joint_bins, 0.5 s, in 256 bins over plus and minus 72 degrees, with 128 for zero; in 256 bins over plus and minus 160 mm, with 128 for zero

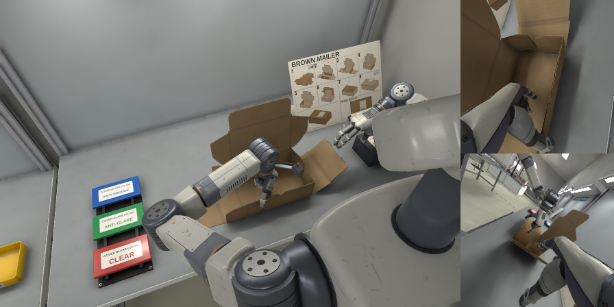R joints 36 57 -33 83 119 -83 -81, 496 -298 111, 0 34 -94, 0 94 34, 96, tips 16 -12 123, 23 105 124, 6 105 125, -10 40 66, -21 39 60. L joints 59 28 -76 106 58 -87 32, 438 50 39, -33 30 -89, -67 59 45, 62, tips 18 7 123, 16 -96 126, 6 -43 75, -10 -40 66, -21 -38 60. Torso joints 670. Base. Camera -62 303 868, 65 -18 -74, -33 -94 -5

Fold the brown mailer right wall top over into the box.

128 129 127 124 123 126 123 201 128 141 129 128 116 129 128 117 128 128 128 128 128 128 128 128 128 128 128 128 128 128 166 128 128 128 128 128 128 128 128 128 128 128 128 128 128 128 128 128 128 128
